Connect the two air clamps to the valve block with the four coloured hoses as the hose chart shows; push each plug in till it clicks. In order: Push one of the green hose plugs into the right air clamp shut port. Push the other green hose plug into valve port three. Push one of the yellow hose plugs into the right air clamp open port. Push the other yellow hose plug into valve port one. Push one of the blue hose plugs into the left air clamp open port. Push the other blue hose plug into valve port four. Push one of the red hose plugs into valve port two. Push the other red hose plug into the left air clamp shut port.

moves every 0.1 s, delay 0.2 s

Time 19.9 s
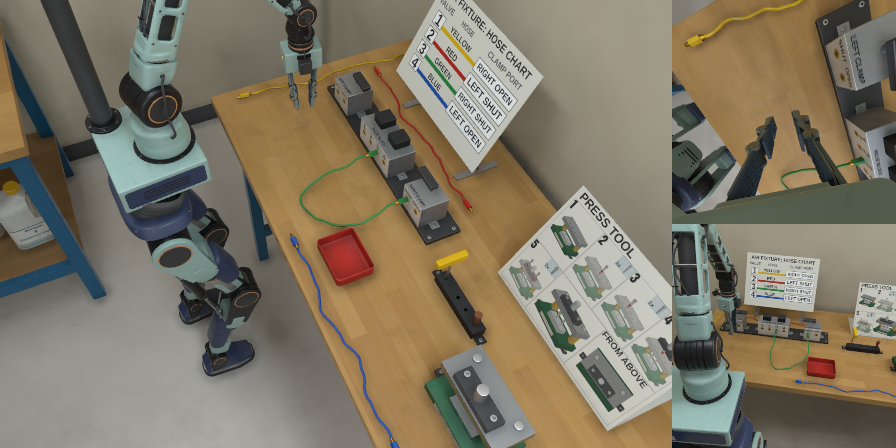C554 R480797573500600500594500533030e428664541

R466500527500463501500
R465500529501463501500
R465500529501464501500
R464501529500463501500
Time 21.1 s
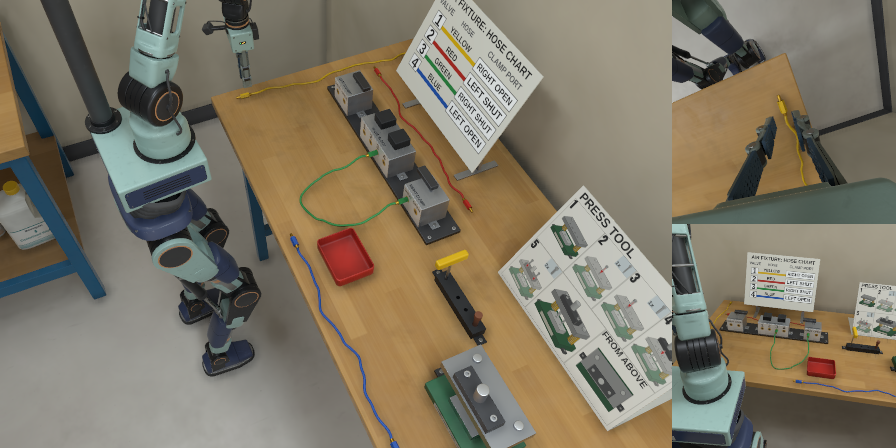C554 R438809607500600499468501595030e424668556

hold
hold
R500508498
R499517497
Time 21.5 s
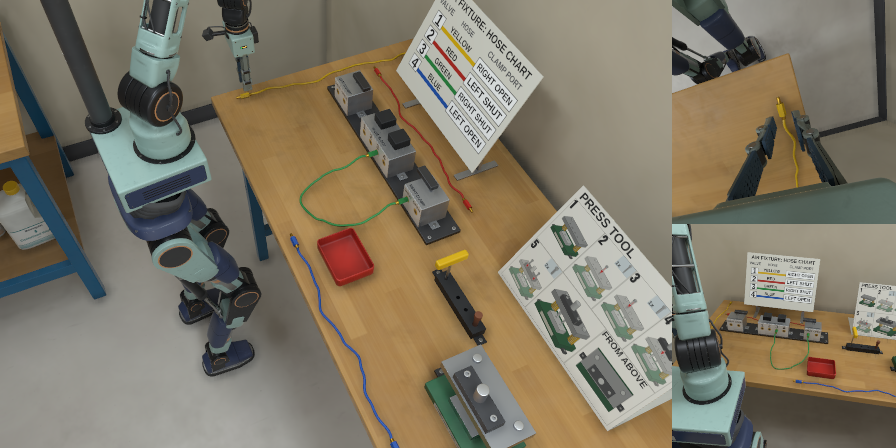C554 R438811607500600500463500593030e426669558

R499520498
R500518499
R500514499
R500509499
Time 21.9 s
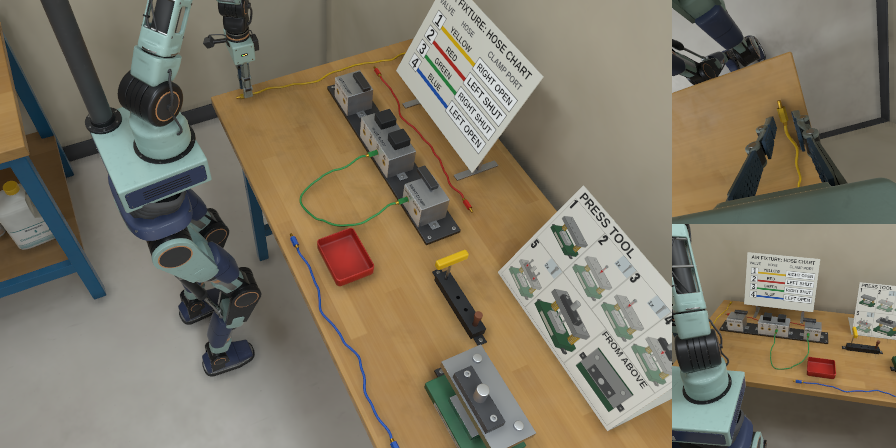C554 R437818606500600500464500593030e428672562

R500504500
hold
hold
R500500500500501500470
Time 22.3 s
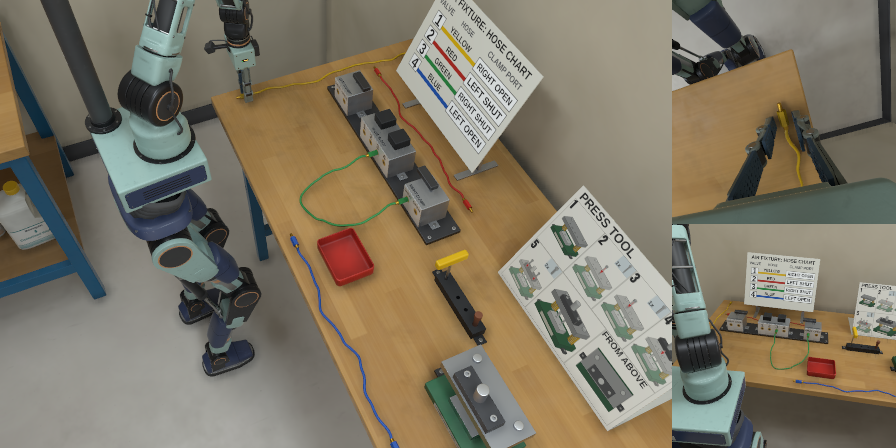C554 R437822606500600500464500593030e429674565

hold
hold
hold
hold
hold
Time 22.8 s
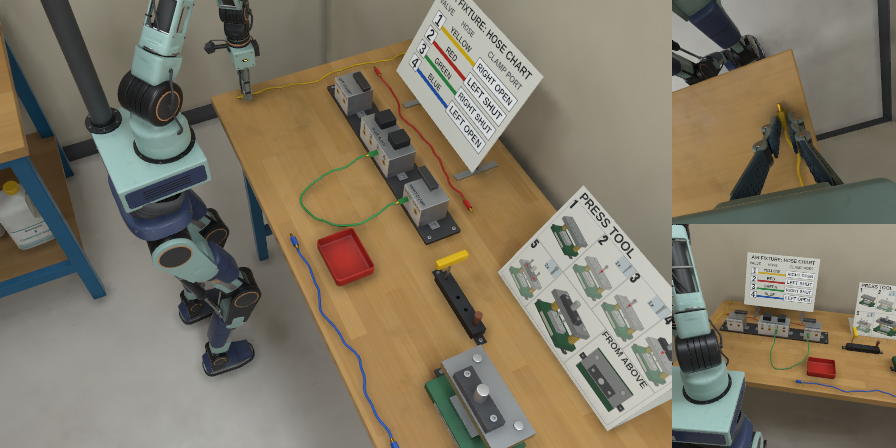C554 R437822606500600500465500594014e429674565

R500498500
R500487500
R501474499500502500500
R503460496500510500500
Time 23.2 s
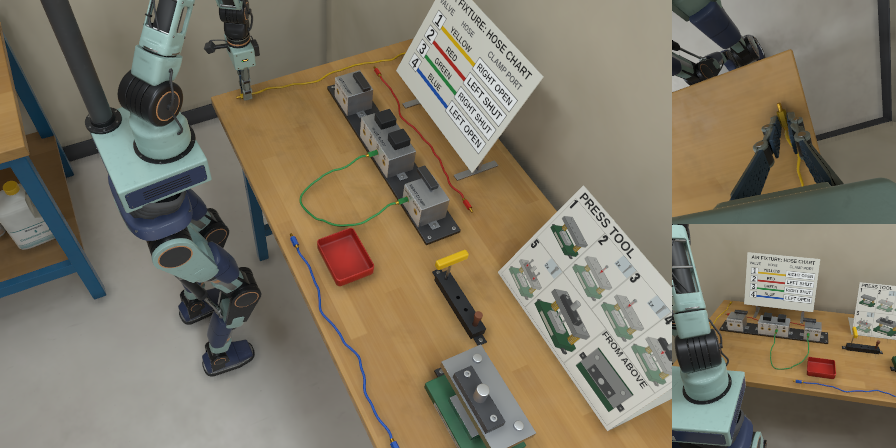C554 R437821606500600500465500594013e429674565

R506453492500517500500
R514455482500521500500
R522465473500523501500
R529478465500525501500
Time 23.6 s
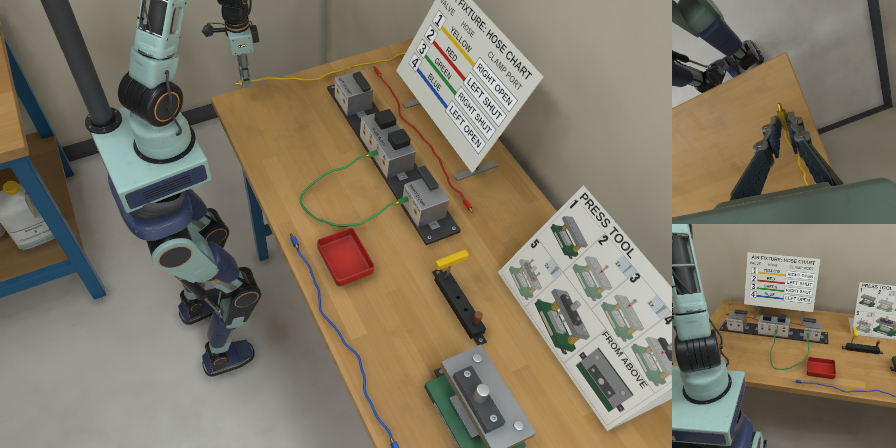C554 R438808605500600500475500597013e423666552

R533490460499525500500
R535497458499527500500
R535499458499528500500
R534500458499529500500
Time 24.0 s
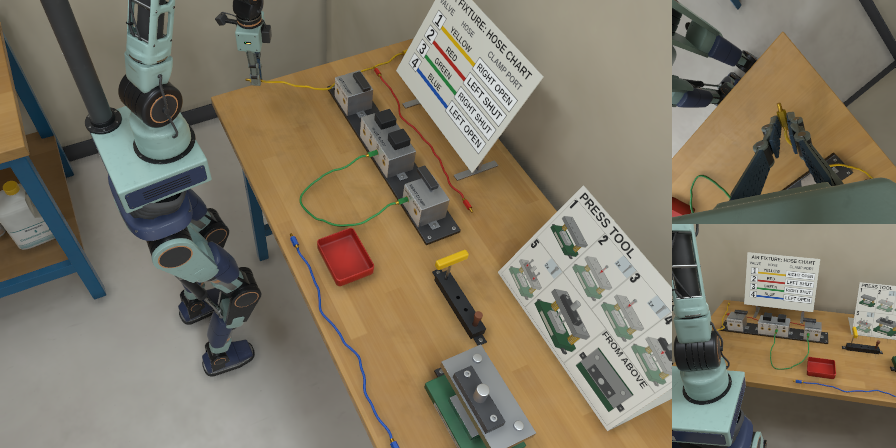C554 R450794589500600501514499599013e418660538

R535500457499530499500
R535500458499530499500
R535500458499531500500
R534501459499531500500
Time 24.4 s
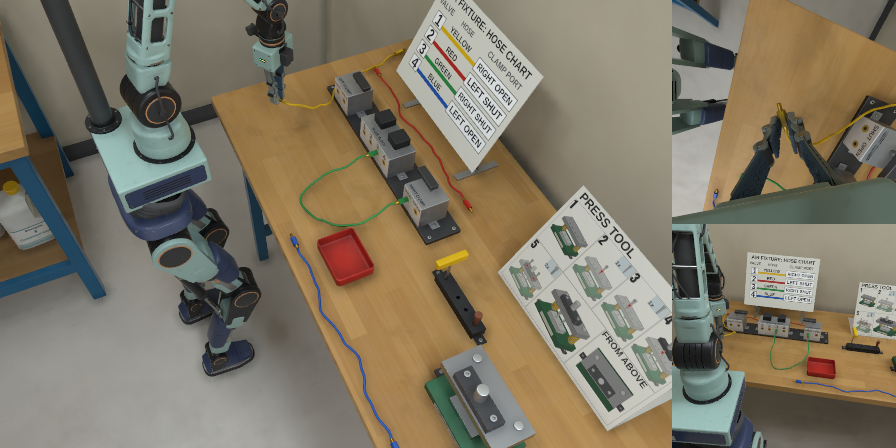C554 R466794571499600501556499583013e420659533

R534501458499532499500e511503499
R534500458499532499500
R534500459499531500500
R535500458499532499500
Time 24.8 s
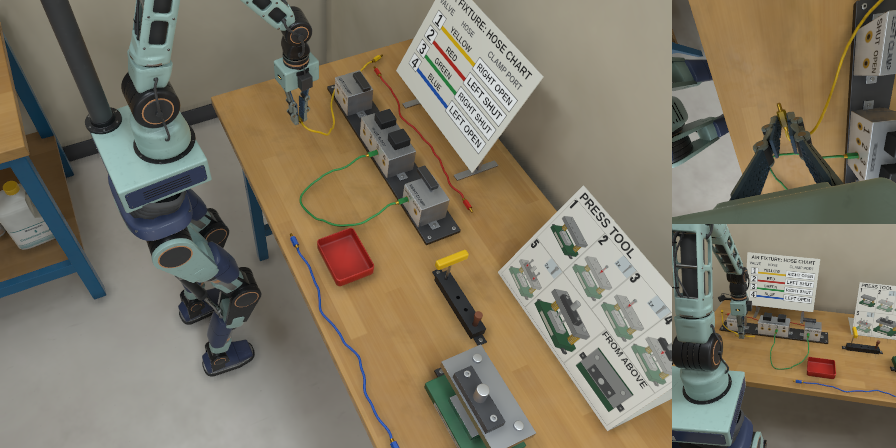C554 R481795552499600501588500547013e425661531

R534500458500531499500
R534500458500530499500
R534500459499530500500
R534500459499530500500
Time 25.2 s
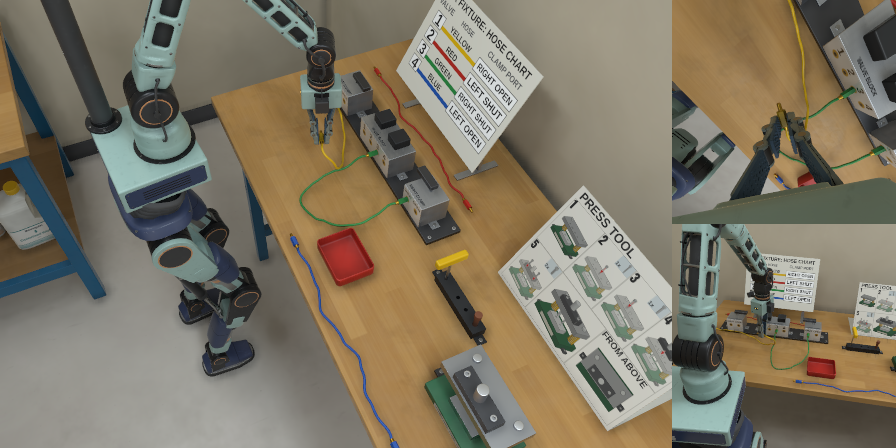C554 R497794533500600501600500500013e434663530

R534501459499529499500
R534501458499528499500
R534500458499528499500e528518496
R534500458500526499500e529520495
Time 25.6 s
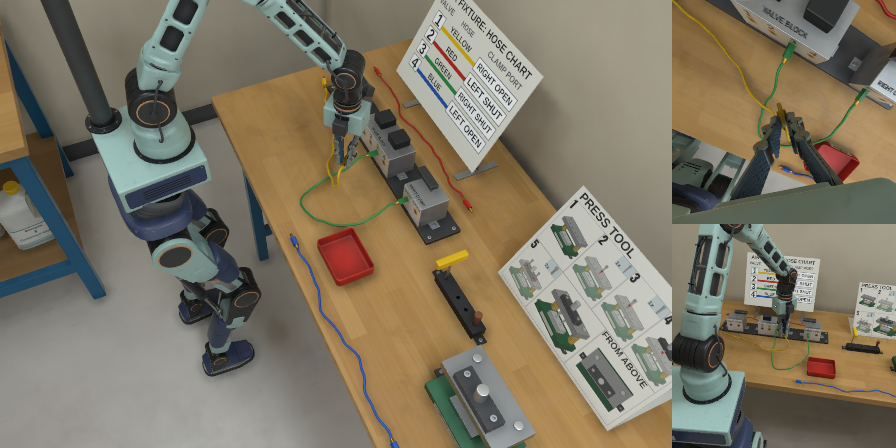C554 R512794515500600501590501456013e445669528

R534502459500524499500
R535507459499523500500
R534513464499521500500
R530525474499518499500
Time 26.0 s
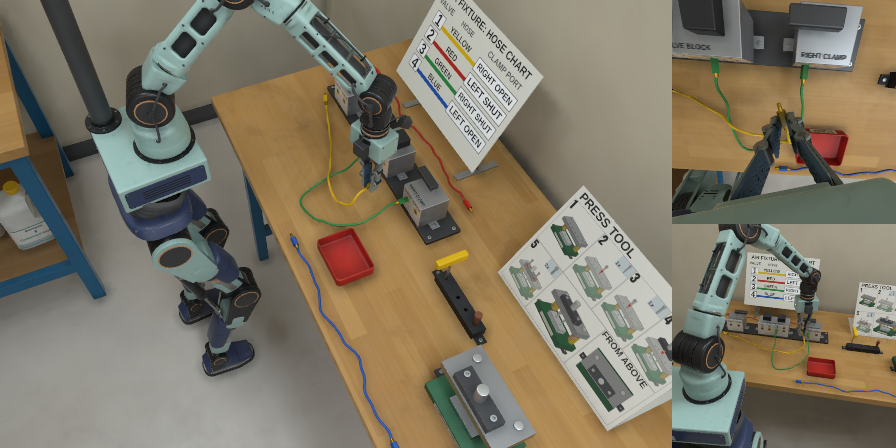C554 R527795496500600501565501424013e459678524

R524534486500514498500
R517530497500507498500
R511520503499502499500
R506509504
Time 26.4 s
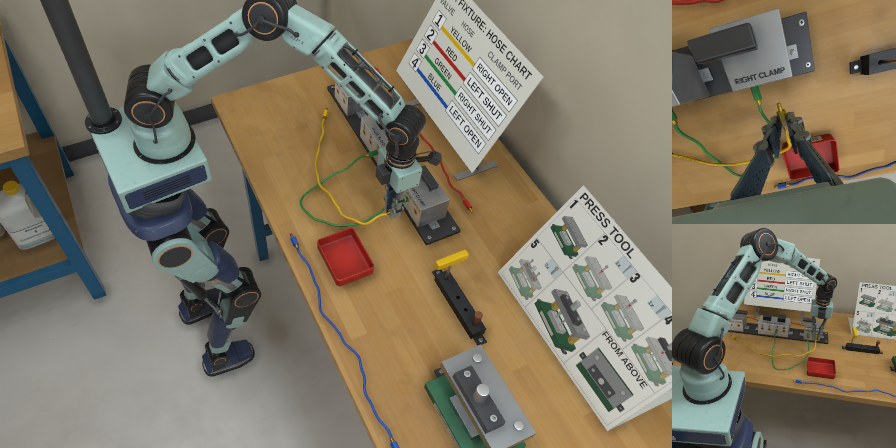C554 R540805485499600501541501409013e472693519

hold
hold
hold
hold
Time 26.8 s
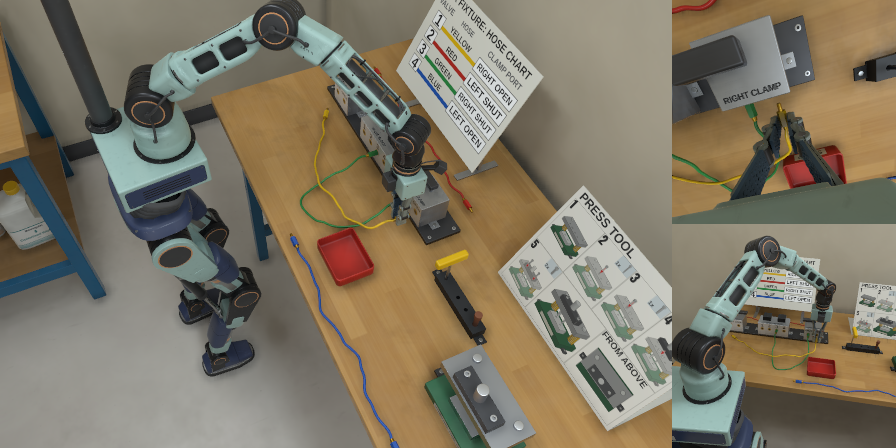C554 R543810485500600500539500408013e475697519

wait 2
R502500501
R505500503
R507500504
R507500503
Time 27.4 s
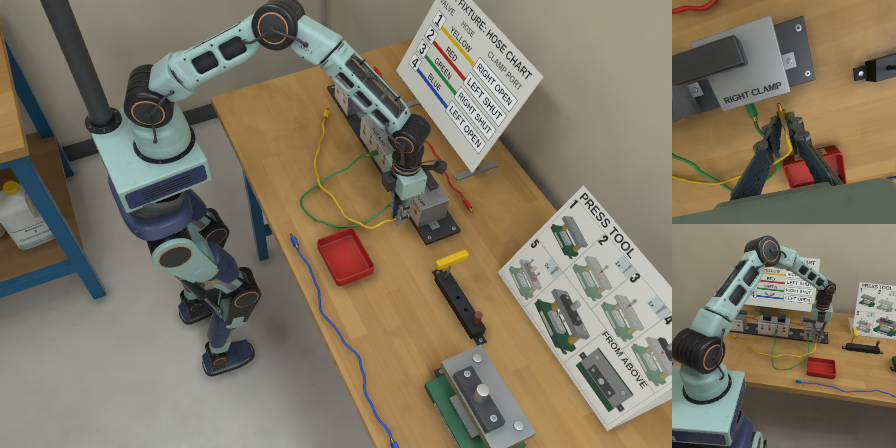C554 R543810485500600500539500408013e475697519

R505500502
R504500501
R503500501
R504500502
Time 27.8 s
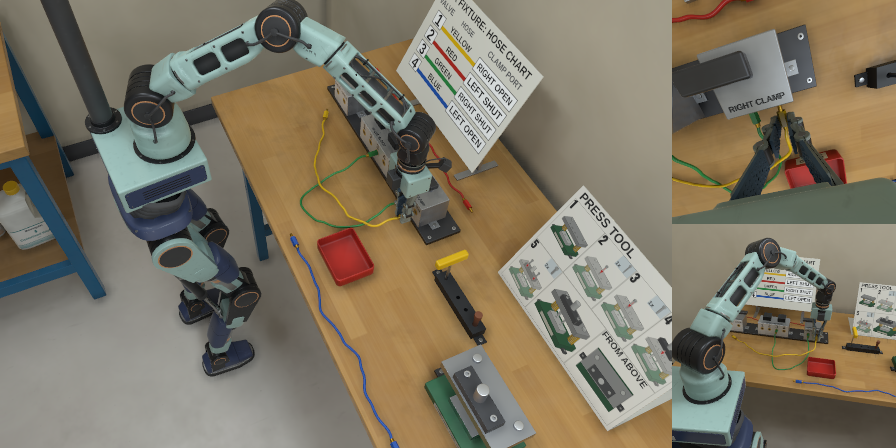C554 R546810487500600500539500408013e476699520

R506500503
R507500503
R509500504
R511500505
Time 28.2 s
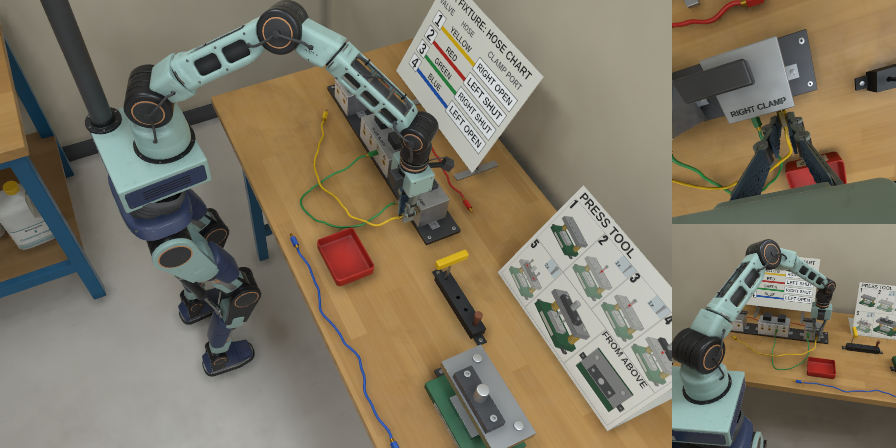C554 R548810487500600500539500408013e477700520

R511500505
R512500505
R512500505501500497500
R510500504
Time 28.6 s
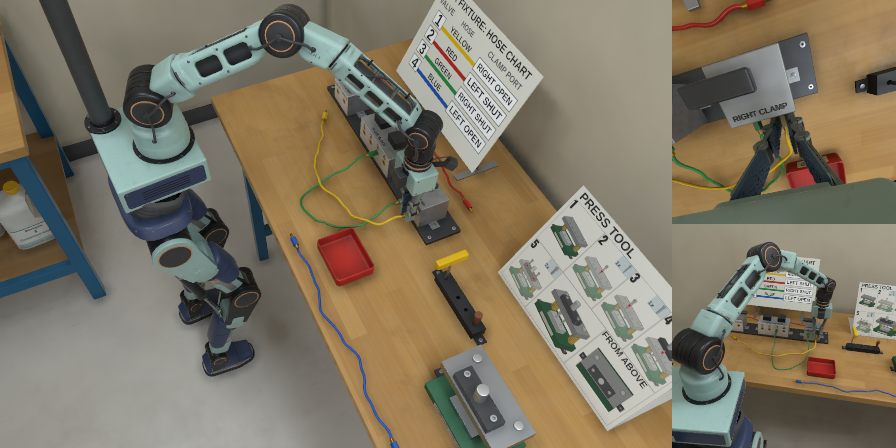C554 R549810488498600500539501408013e478702520

R502500501
R497500498
R496500498
hold
